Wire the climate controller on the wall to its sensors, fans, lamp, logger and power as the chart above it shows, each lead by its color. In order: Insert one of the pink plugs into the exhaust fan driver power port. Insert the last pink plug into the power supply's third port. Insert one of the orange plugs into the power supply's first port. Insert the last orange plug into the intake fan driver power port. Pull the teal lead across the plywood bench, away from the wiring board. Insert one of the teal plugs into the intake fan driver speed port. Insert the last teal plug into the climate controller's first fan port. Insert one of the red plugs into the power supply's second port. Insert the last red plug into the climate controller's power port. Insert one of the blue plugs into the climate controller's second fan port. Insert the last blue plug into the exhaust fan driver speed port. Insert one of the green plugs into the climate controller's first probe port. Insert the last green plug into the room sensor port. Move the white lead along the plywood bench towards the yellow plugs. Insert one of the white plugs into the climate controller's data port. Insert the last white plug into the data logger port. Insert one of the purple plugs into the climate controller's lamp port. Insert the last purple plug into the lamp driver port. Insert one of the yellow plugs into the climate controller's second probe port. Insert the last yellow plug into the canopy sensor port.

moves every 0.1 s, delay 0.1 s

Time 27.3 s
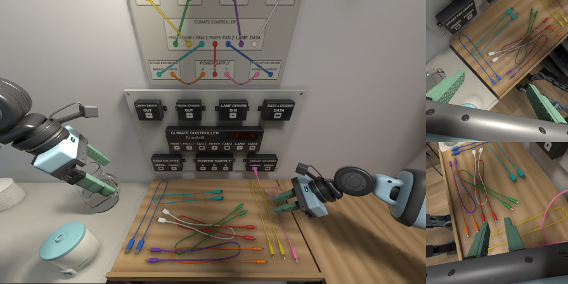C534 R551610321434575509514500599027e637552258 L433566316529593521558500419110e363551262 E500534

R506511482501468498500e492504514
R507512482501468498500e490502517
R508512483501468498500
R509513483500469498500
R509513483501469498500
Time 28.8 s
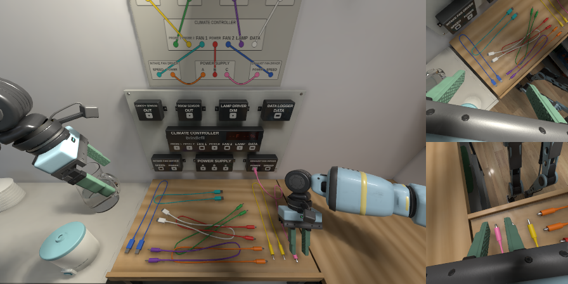C534 R566631295498579438400500503027e620559280 L433567316529593521558500419110e364551262 E500534

R502502498500496500500
hold
hold
R500501501499500500497
R500506502496501500500
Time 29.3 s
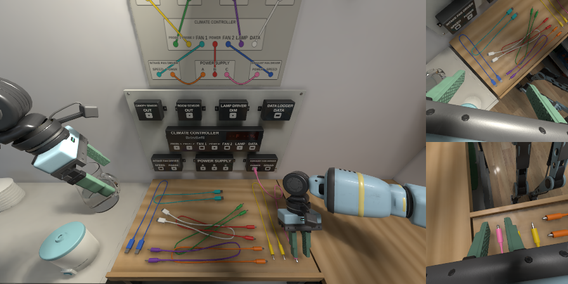C534 R566632295502579438400500497027e619559281 L433566316529593521558500419110e363551262 E500534

R500512503493502500500
R501516504492501500500
R501517504493501500500
R500515504496501500500
R500513503498500499500
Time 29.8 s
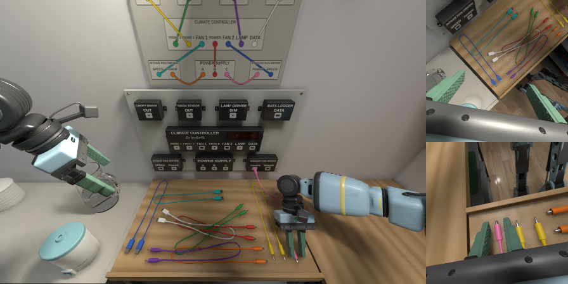C534 R567639296500571429400499499024e614564284 L433566316529593521558500419110e363551262 E500534

R501512502499500499500
R501511502
R500507501
R500508501
hold
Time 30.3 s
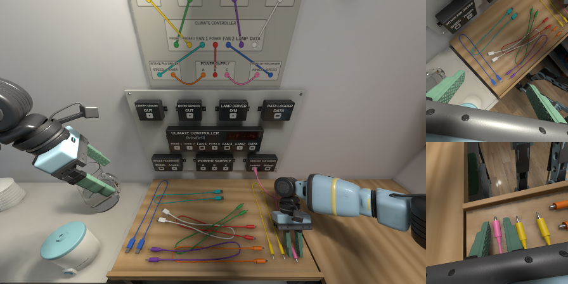C533 R567642298501569428400500499024e611567286 L433567316529593521558500419110e364551262 E500534

hold
R500505505
R500502508502500501476
hold
R500501507
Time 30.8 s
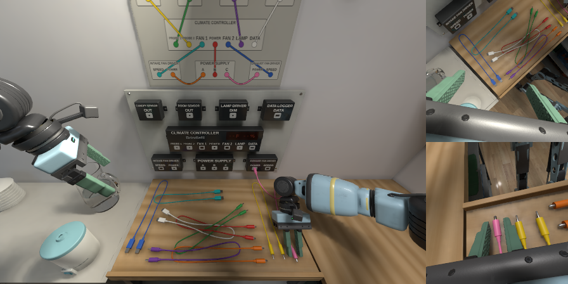C533 R567642299501568427400500499017e610568287 L433566316529593521558500419110e363551262 E500534

hold
R499500501e501495500
R500491500e504490500
R500479501501501500500
R499470501501503500500
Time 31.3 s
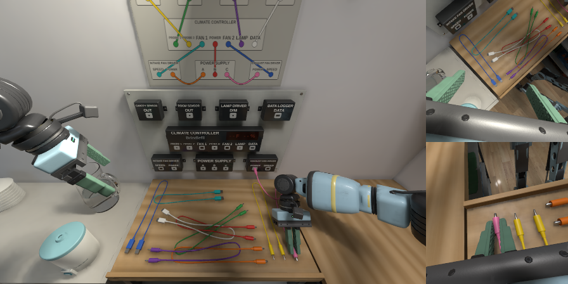C534 R567639299501570428400500499011e610565286 L433566316529593521558500419110e363551262 E500534

R495466502501508500500
R490475503500516500500
R485486506499524500500
R482493508499529501500e512498490
R480496509500531501500e513497488
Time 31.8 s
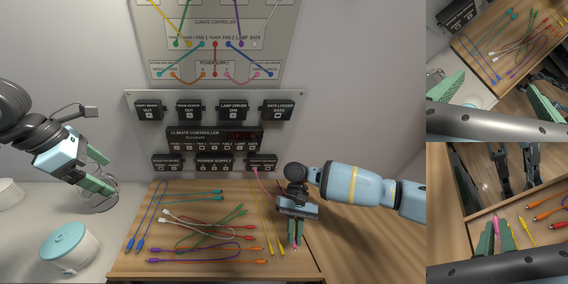C534 R562627301481570431404500527011e616560283 L433566316529593521558500419110e363551262 E500534

R480497509500532500500e515498486
R481496510500532500500
R482497511500531500500
R482496512501531500500
R482497513500531500500e514497483
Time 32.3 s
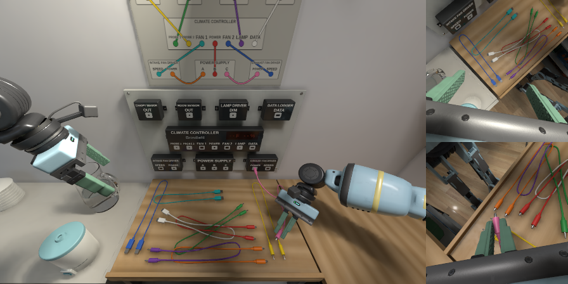C534 R551625307447571453434501575011e624559276 L433566316529593521558500419110e363551262 E500534

R483496514500531501500e513495484
R484496514500531501500e512495485
R485496515500531500500e510495487
R485496516500531500500e508493490
R486497515500531500500
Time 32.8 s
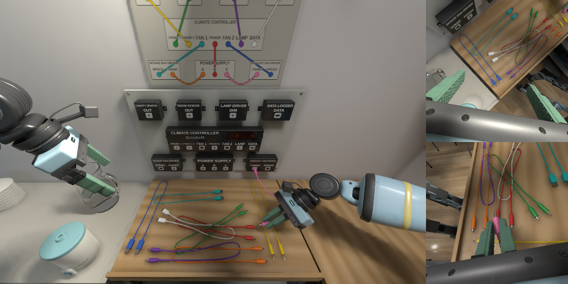C534 R542623315431571490486501599011e630558268 L433567316529593521558500419110e363552262 E500534

R488497514500527500500
R490496512500523500500e499485504
R491497511500521500500
R492497510500519500500
R492498509499517500500e496498506
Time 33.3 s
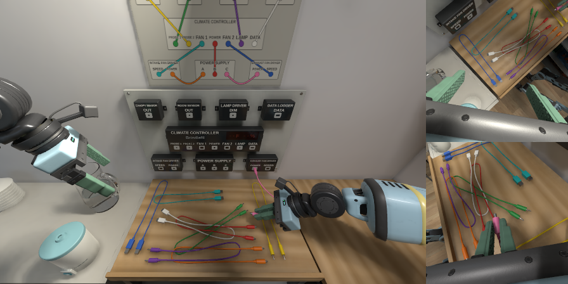C534 R536622321434572522532500595011e631551268 L433566316529593521558500419110e363551262 E500534

R493498509499517500500e498510502
R493498510500519500500e498522500
R493497513500523500500e496530500
R492497515500527500500
R491495517500530500500
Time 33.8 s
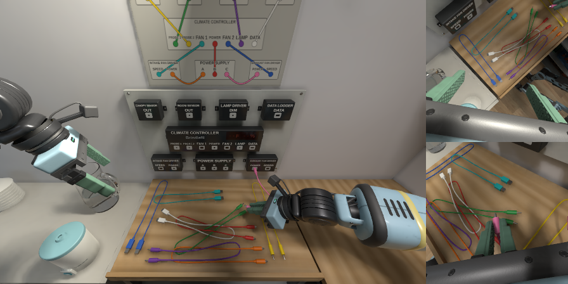C534 R532621326444572540559501581011e629558270 L433566316529593521558500419110e363551262 E500534

R490495517500531500500
R490495517500532500500
R490496516500532500500
R488495520500532500500e457514532
R485495525499530500500e452509533
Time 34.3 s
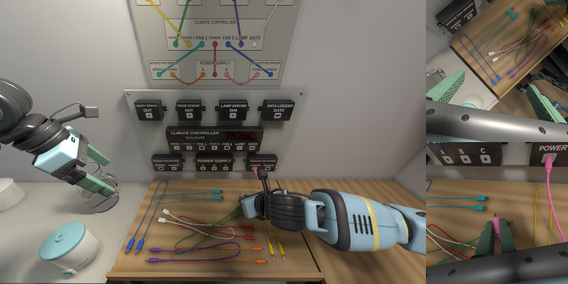C534 R527618336478572565595501531011e616571280 L433567316529593521558500419110e363551262 E500534

R482494531499523500500e452504529
R481494533499516500500e457501523
R484494529500508500500e469498516
R488496521500503499500
R494498511
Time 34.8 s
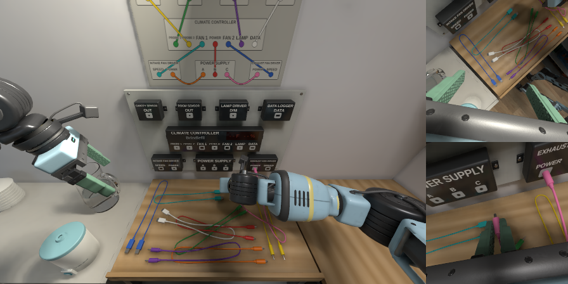C534 R518615351500573569600500499011e594573294 L433567316529593521558500419110e364551262 E500534

R498499504500500500500
hold
hold
R497501507
R494501514501499500500
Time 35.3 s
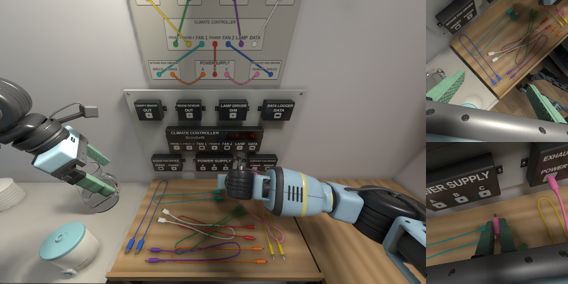C534 R517614353501573568600500499011e591573295 L433566316529593521558500419110e363551262 E500534

R492501518
R493501518501499500500
R496500515
R499500511
R499500506
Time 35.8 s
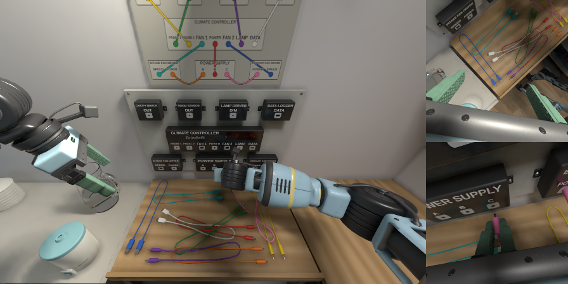C534 R514615362500572569600500500011e586573297 L433566316529593521558500419110e363551262 E500534

hold
hold
hold
R501499503
R500499507
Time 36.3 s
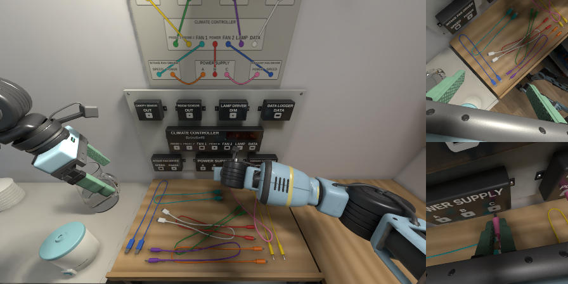C534 R513615363500572569600500500011e586573297 L433566316529593521558500419110e363551262 E500534

R500499508e498495502
R500500507
R500499507
R500500507
hold
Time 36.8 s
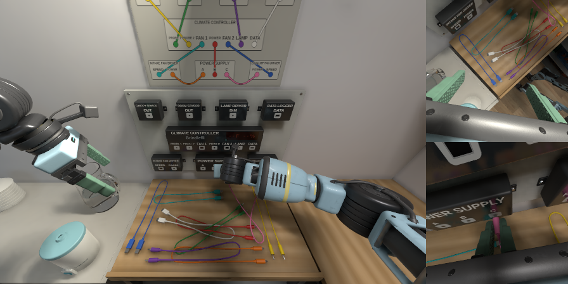C534 R513615367500572569600500500011e584571298 L433566316529593521558500419110e363551262 E500534

hold
hold
R501500508
R501500512502500500500
R501500511503500500500
hold
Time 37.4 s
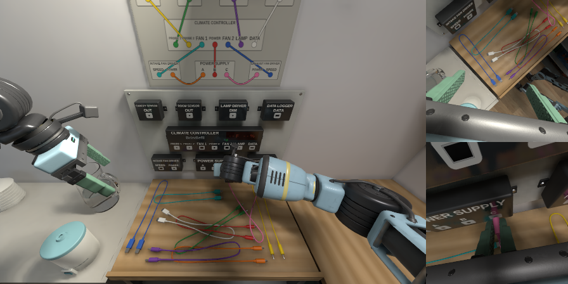C533 R513615368500573569600500500011e584571299 L433566316529593521558500419110e363551262 E500534

R501500504501500500500
R501499502
R501499500
R500499498
R500499498500500500500
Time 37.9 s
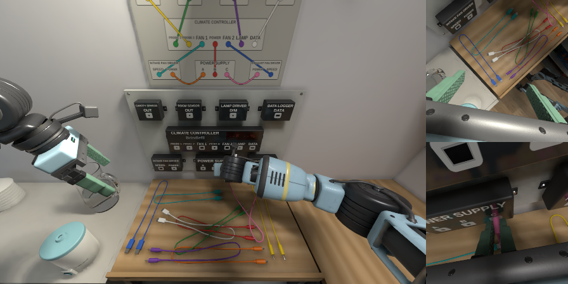C534 R514615368500572569600500500011e584571298 L433567316529593521558500419110e363551262 E500534

hold
hold
R500499498500500500513 L509505498501502499460
R500498496 L519511496501503499460
R501492490 L531519493501505498460
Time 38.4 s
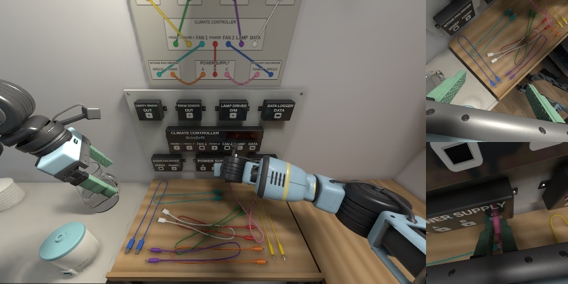C534 R513615368500572569600500501021e584571298 L435568315530593521557500418099e364552262 E500534

R501486485 L541526492502507497460
R500481478e509492500 L548530491502508496460
R500479470500500500540e511491499 L550531490502509496464
R503480460500498500540e515492497 L551531489502509496500
R508481453498496500540e522493493 L551531489502508496500
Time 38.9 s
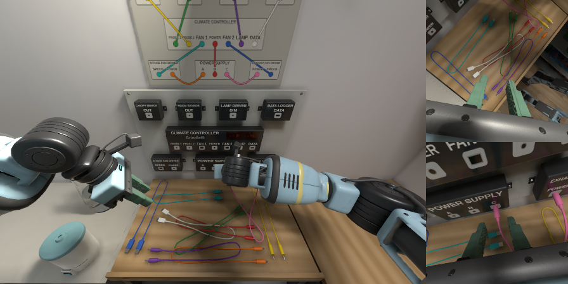C534 R514606356499572570600500501045e588569297 L458583311538591519545500411027e370560271 E500534

R521480455495490499540e537489487 L551531489502508495500
R533475463492483498540e551481479 L551531490502509495500
R542473469490478498529e559476470 L552532489502509496500
R545471473490476497500e558474463 L552530490502509496500
R546472475490476496500e552475459 L551531489501509495500
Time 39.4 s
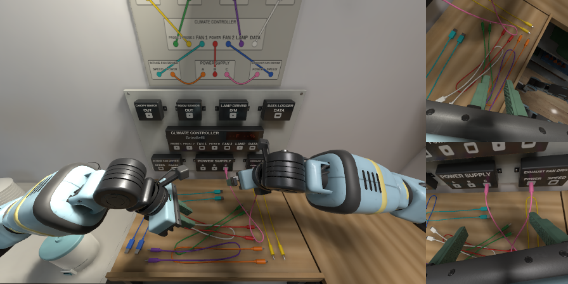C534 R529593335483580558596500528110e610560288 L486600305548587515530500405027e386573282 E500534

R546471475490476496500e545476457 L550531489501508495500
R547472474490476495500 L550532489501508496500
R547471475491476494500 L550531490501508496500
R545472477492477494500 L551531490501509495500
R541475479493479494500 L550531490501509495500e538520502
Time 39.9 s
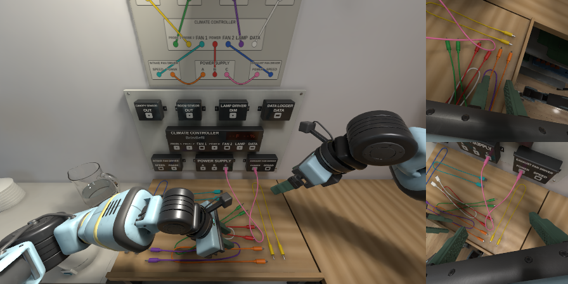C534 R553578322471590533575500566110e632549267 L514616300556582508514500401027e406588287 E500534

R531481483495484495500 L547530490501508496500e536517500
R521487489497489496500 L542526492501507496500e533515498
R511494495 L531520494500505497500e525511497
R504498499 L520514497500503498500
L510507499
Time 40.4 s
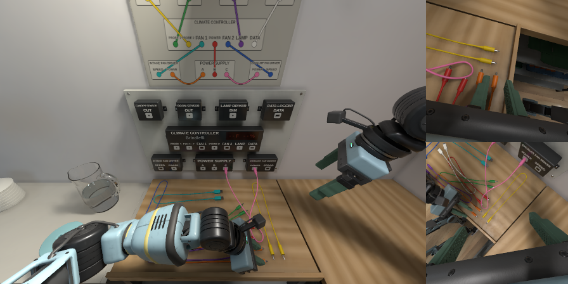C534 R566571316471593521559500581110e637546257 L535630295562578501501500400027e424597287 E500534

hold
hold
hold
hold
L501509501500500497497
L502519502500501495500
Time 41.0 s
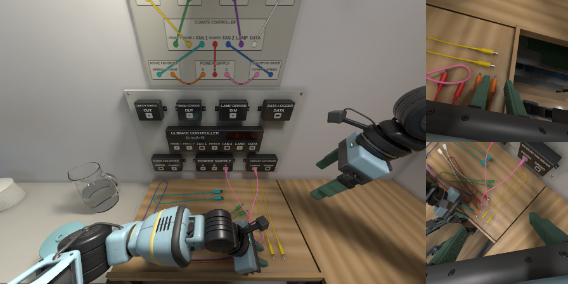C534 R566570316471593521559500580110e637545257 L537631295563577501500501400027e426598287 E500534

L501521501500501495500
L501518501500500497500
L501516500
L500514500
L500508500
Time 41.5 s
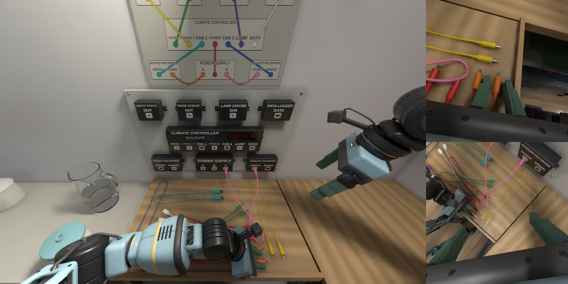C534 R566570316471593521559500580110e637545257 L538641295568574500500500400024e425603282 E500534

L500506500500500500500
hold
hold
L498503500
L497501500500500501476
hold
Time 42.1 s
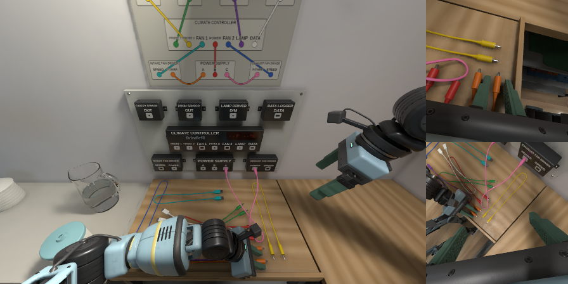C534 R566571316471593521559500580110e637545257 L538641295569573500499500400024e424603282 E500534

L497501501
hold
L499499500
L499491500
L500480501
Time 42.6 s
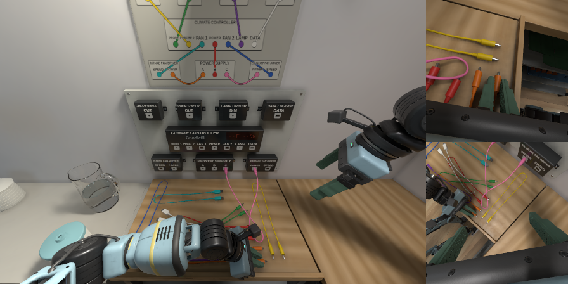C534 R566570316471593521559500580110e637545257 L537641295568573500499500400011e423603282 E500534

L499470502500498500500
L497465504500496500500
L491463512500489500500
L484463520500481500500
L479464526499475500500
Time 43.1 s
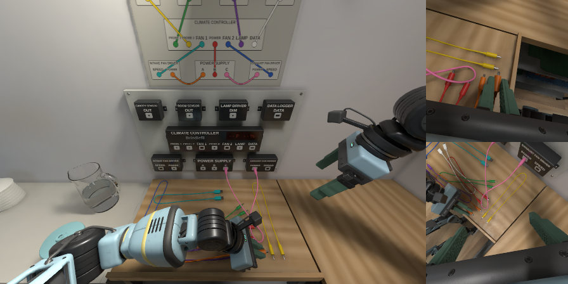C534 R566570316471593521559500580110e637545257 L535626298568573506508500400011e422599285 E500534

L476465529499472501500e494492505
L475468531500470501500e497492506
L475473531500470500500
L474479531500470500500
L473485531500470501500
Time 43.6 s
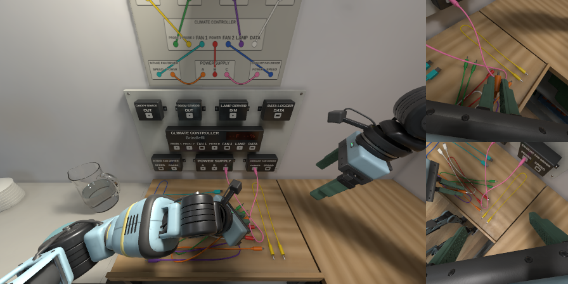C534 R566570316471593521559500580110e637545257 L522608313556574538556500417011e419595287 E500534

L473492531500470501500
L473499530499470500500
L472505531499470500500e506501500
L471509532500470501500e506501501
L470512536500472501500e505501500
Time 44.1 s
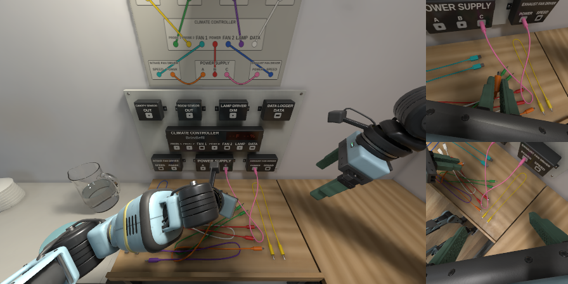C534 R566570316471593521559500580110e637545257 L508605329528574561591499459011e422595288 E500534

L470515538500476500500e502501500
L473514539500483500500
L477513536500489500500
R500500500500499500500 L484510528500494500500
L490508519
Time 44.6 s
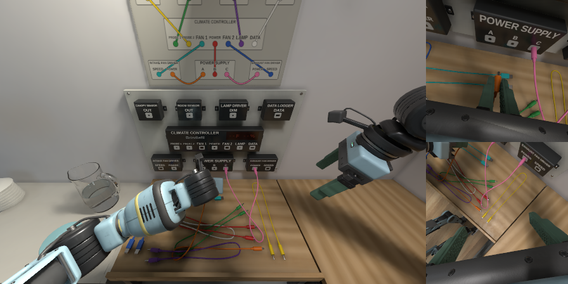C534 R566570316471593521559500580110e637545257 L493611349502574567600500497011e423595288 E500534

R500500500 L495503510
hold
L501500500
hold
hold
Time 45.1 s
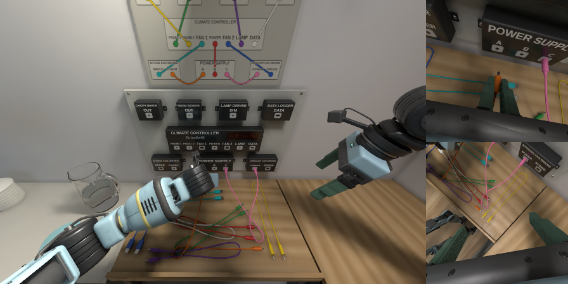C534 R566570316471593521559500581110e637545257 L490613354501574567600500499011e422595288 E500534

L500500500
L499500501
L497500508501499500500
L495500516502498500500
L495500520503498500500
